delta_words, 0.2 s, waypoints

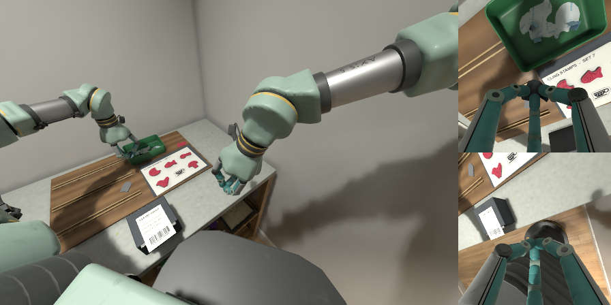R -8 335 241, -32 94 8, 91 33 -24, 0, tips 0 -7 146, 7 4 147, -6 4 147. L -420 436 462, -1 100 0, 76 0 65, 9, tips 0 16 143, 13 -10 144, -4 -2 138. Base. Camera 535, 0 67 74, 100 0 0

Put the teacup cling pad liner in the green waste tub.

R up 1 tipaway 0t500503498i495497498m506497497 L left 26 near 20 cw 1 close 9t500494497i491508494m500500500 B499501483
